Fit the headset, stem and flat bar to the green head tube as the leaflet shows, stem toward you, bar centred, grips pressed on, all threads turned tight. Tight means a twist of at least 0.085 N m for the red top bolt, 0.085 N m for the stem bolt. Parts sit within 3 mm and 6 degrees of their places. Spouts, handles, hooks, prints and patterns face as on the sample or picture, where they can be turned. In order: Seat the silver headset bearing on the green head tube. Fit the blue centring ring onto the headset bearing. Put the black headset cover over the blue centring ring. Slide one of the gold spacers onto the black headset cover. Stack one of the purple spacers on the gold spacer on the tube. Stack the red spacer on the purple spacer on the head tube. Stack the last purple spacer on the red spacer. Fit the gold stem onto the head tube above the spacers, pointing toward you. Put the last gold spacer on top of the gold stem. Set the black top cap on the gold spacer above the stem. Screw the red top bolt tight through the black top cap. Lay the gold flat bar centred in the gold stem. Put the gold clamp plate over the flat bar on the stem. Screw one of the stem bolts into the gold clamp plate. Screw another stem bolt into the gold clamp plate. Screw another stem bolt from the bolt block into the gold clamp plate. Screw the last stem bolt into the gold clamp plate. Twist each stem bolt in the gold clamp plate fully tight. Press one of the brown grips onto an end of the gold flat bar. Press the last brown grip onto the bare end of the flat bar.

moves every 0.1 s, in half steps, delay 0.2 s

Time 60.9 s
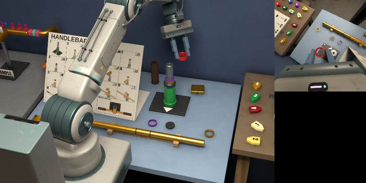C539 R524711560512585449402500478035e481630516

R464516493499530503500
R486528496501514502500
R497522497500504500500
hold
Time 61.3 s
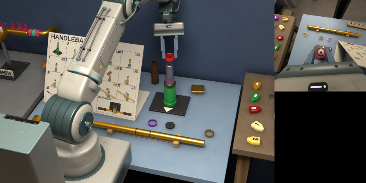C539 R516712558499585447400500502035e480629516

hold
hold
R499510503
R499522503
R499532503
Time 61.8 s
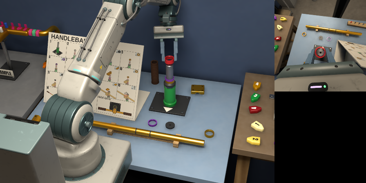C539 R516714558499585447400500503035e480630516

R500534500
R500546500
R499560503
R499558503
